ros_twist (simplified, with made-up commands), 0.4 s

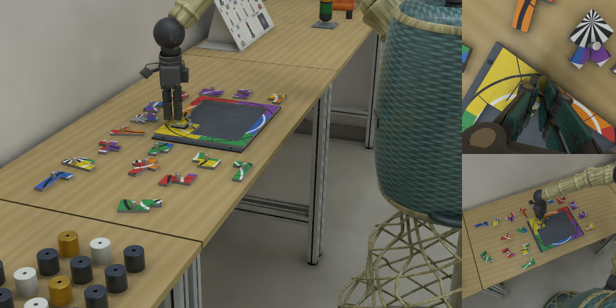R 725 -283 47, 0 1 -100, 1 -100 -1, 11. Base. Camera 485 1478 747, 4 -90 -43, -100 -4 -1

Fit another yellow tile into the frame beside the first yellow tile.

twist: {linear: {x: -0.006, y: 0.003, z: -0.006}, angular: {x: 0.00, y: 0.00, z: 0.00}}
gripper: {position: 0.007}
cmd_vel: {linear: {x: 0.000, y: 0.000}, angular: {z: 0.000}}
